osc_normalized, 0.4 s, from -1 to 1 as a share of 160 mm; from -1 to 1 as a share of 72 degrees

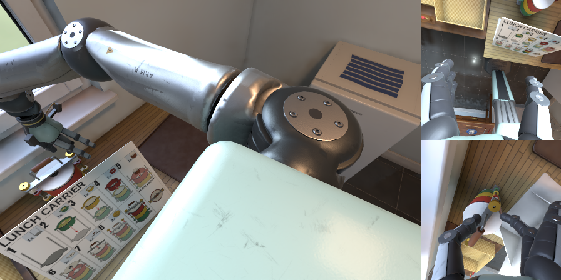R 714 -132 1026, 8 6 -100, -88 -46 -10, 34, tips 0 -26 145, 23 101 131, 0 25 147, -23 103 129. L 452 178 1316, 0 0 -100, 0 -100 0, 126, tips 0 76 145, 23 -74 147, 0 -74 147, -23 -74 147. Base. Head -60 54. Camera 93 -63 1596, 29 -51 -81, -87 -50 0

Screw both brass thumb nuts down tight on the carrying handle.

[0.025, 0.180, 0.000, -0.003, -0.005, 0.035, 0.47, 0.000, 0.000, 0.000, 0.000, 0.000, 0.000, 0.000, 0.000, 0.000, 0.000, 0.000, 0.000, -0.001, 0.003, 0.000, 0.000, 0.000, 0.000, -1.00, 0.000, 0.000, 0.000, 0.000, 0.000, 0.000, 0.000, 0.000, 0.000, 0.000, 0.000, 0.000, 0.012, 0.018, -0.036, 0.000, 0.000]
